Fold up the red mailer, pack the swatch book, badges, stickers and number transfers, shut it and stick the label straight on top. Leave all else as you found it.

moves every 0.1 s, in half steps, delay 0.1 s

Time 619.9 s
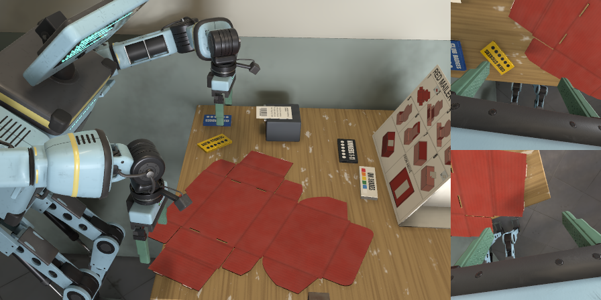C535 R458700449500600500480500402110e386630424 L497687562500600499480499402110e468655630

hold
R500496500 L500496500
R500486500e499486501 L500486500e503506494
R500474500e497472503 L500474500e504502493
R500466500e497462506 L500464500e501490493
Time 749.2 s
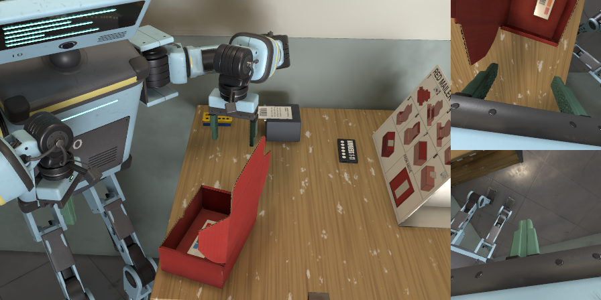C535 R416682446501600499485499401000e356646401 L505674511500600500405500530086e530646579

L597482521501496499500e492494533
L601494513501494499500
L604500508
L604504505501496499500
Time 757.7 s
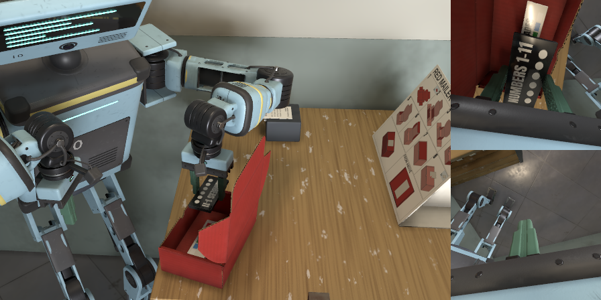C535 R416682446501600499485499401000e357647401 L486698480500600502407499536055e529657543

L496584483
L501590499
L501586501
L501558501
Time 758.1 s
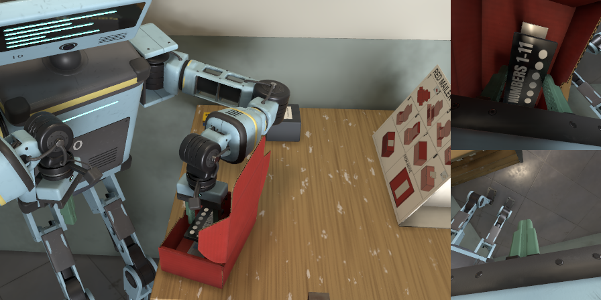C535 R416682446501600499485499401000e357647401 L484715474500600501407499537055e526665538

L500530500
L500516500
L500514500
hold
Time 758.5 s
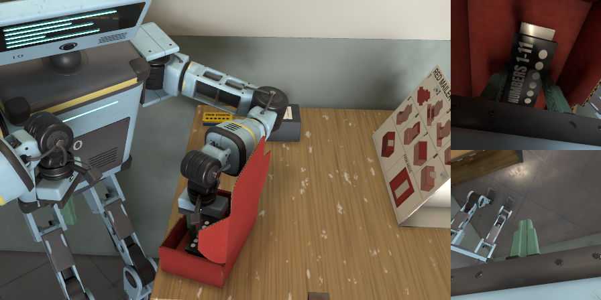C535 R416682446501600499485499401000e357647401 L484724474500600500407500537055e526670539

L500502500
hold
hold
L500502500500500500517
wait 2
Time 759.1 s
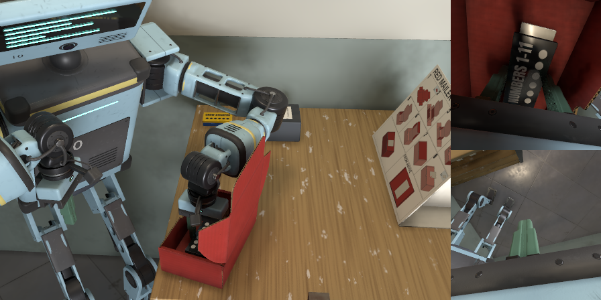C535 R416682446501600499485499401000e357647401 L484725474500600500407500537059e525670539

hold
L500480500
L500442500
L501414501e508454497
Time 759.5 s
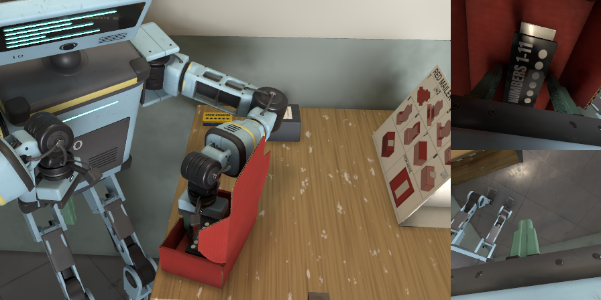C535 R416682446501600499485499401000e357647401 L484724474500600500407500537072e526670539

L500406503e508448497
L501410511500496500500
L500416527501492499500
L501420541501488499500
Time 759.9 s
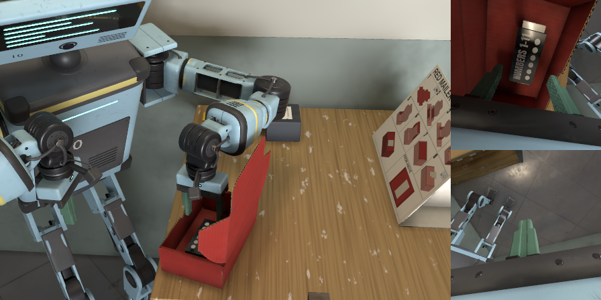C535 R416682446501600499485499401000e356647401 L484704475500600500407500536072e527660539

L501426552501484501500e515440540
L501428558501482501500e514436547
L500428559500482500500e509450546
L500430557500482500500e505446548
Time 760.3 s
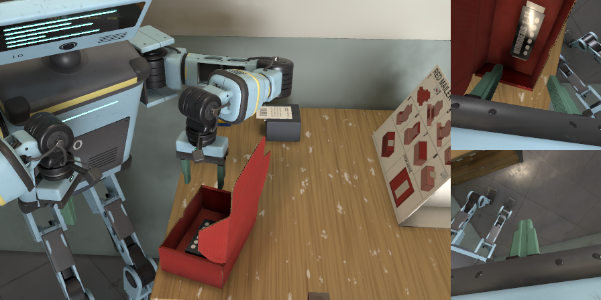C535 R416682446501600499485499401000e356647401 L484687486500600500403500525072e530648546

L501430558501482501500e501440552
L499446545501486501500
L500476521
hold
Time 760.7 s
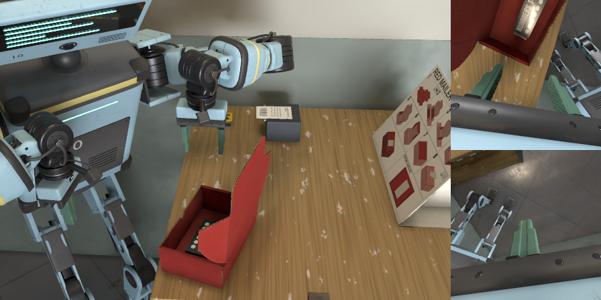C535 R416682446501600499485499401000e357647401 L484673498500600500401500513072e530637557

hold
hold
R499494501 L500494500
R499480501e504494504 L500480500499500499500e498502493
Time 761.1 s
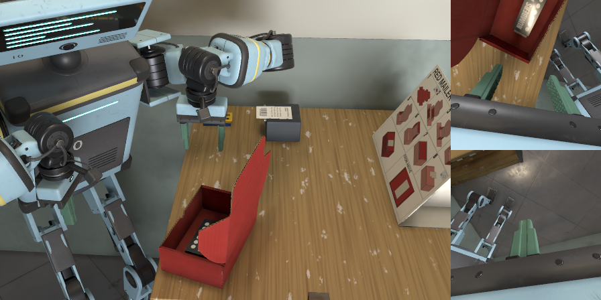C535 R416682446501600499485499401000e357647401 L484672498500600500401500513072e530637557

R500464500499500499500e503484508 L500462500e497496492
R503450500e501470511 L499450501499498499500e493482493
R500448500497500500500e499464513 L499450501e490474496
R499452501e495462514 L499454501499500499500e489470501
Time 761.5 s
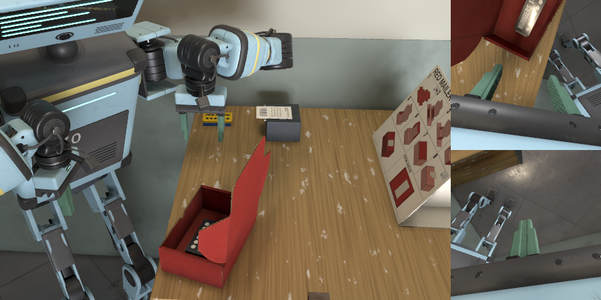C535 R416674446501600498485499401000e357643402 L484664498501600499401501512072e530635555

R499460501499500499500e489462515 L499458501e486468506
R499460501e487462518 L500460500e485466508
R500462500e485462519 L500462500e483466509
R500464500e485464522 L500464500e481470509
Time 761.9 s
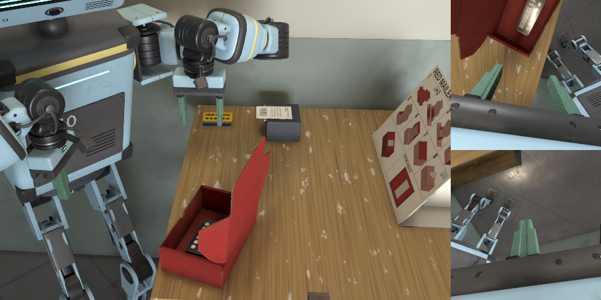C535 R416664446502600497485497401000e355634406 L484654498501600498401501512072e527628557

R500470500501500501500e486472525 L500470500e479476511
R501480499503500503500e483478528 L501480499501500501500e475482513
R501498499503500503500e488496522 L503498497503500503500e482500505
R501508499e498510509 L503508497503500503500e493510499
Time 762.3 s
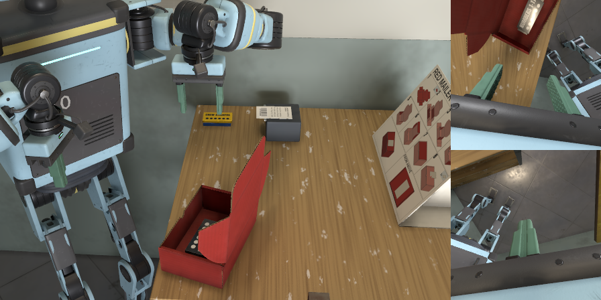C535 R416657446501600498485498401000e352627411 L484647498501600499401501512072e522622559

R500508500501500501500
hold
R500492500 L499492501
hold
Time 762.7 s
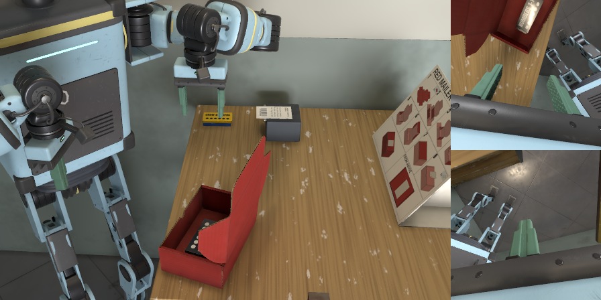C535 R416659446500600499485499401000e352629412 L484648498499600500401499512072e521624559

B500498503
B500493510
B500488519
B501482528
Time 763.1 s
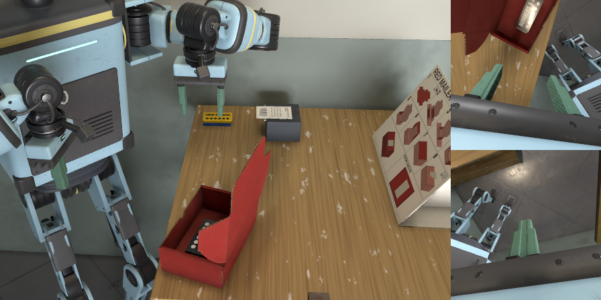C535 R417658446500600499487499401000e352628411 L484648499499600500401499511072e520624560

B501477536
B501473543
B502470548
B502467553
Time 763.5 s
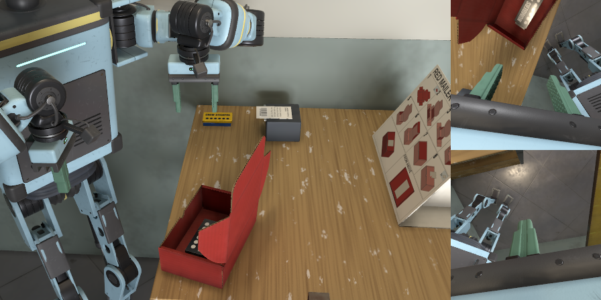C535 R419658442500600499497499400000e359628401 L480648502499600500400499500072e510624567

B502466555
B502465556
B503465555
B503467554
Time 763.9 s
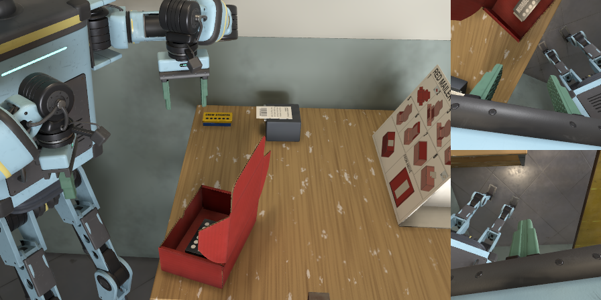C535 R423658438501600499514499401000e371628387 L474648507500600500401500483072e492624576

B502469550
R501500501 B501472545
B501476539
B501480532
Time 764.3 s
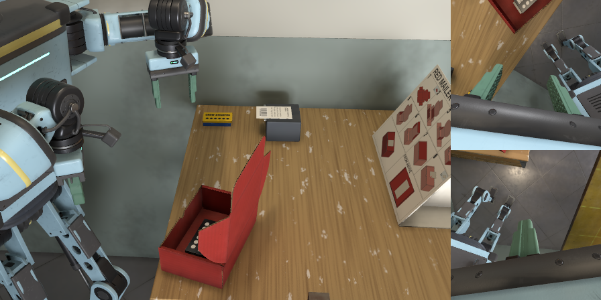C535 R428658434501600499529499404000e384628376 L467648510500600500405500468072e475624581

B501485524
B500491515
hold
hold
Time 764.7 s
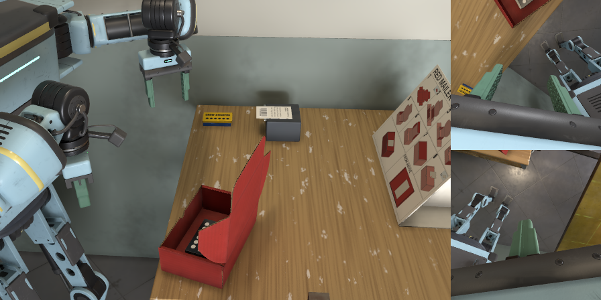C535 R431658432501600499536499407000e392628371 L464648511500600500408500461072e466624583

hold
hold
hold
hold
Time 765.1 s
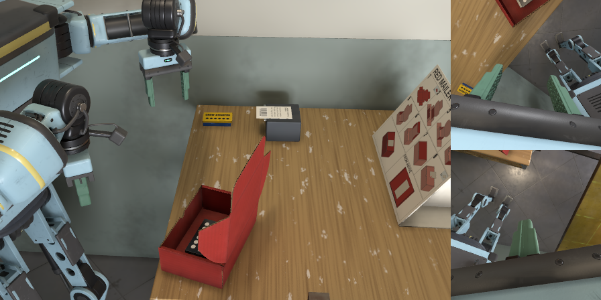C535 R431658433501600499536499407000e391628371 L464648512500600500408499461072e466624583

hold
hold
L507516528500514500536e486494536
L515532554500530500500e471488571
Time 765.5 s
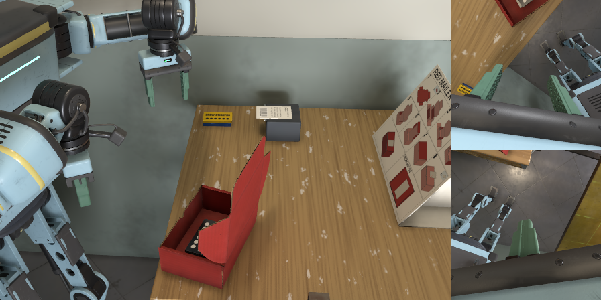C535 R430658433501600499536499407000e391628371 L464648512500600500408500461072e466624583

L519538566500536500500e463486580
L519538566500536500500e460488574
L517538564500534500500e461502567
L519538563500534500500e461514561
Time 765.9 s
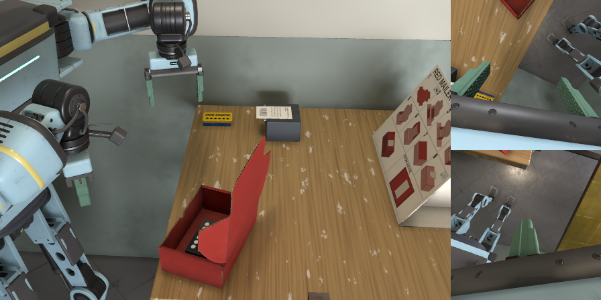C535 R430658433501600499536499407000e391628371 L468656525500600500401500485108e458621599

L519538563501536501500
L519534563500536500500
L517538564500534500500
L517538564500534500500
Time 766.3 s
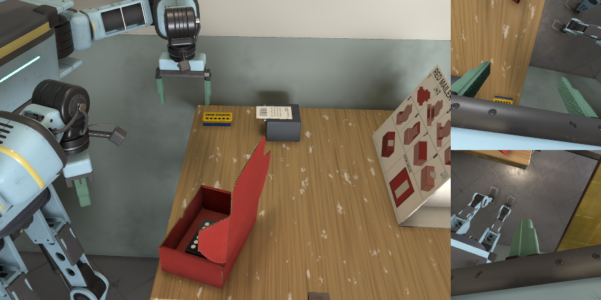C535 R431658433501600499536499407000e391628371 L472664539500600500401500512108e449624611

L517538564500536500500
L519538563500536500500
L519536563500534500500
L517536564500534500500
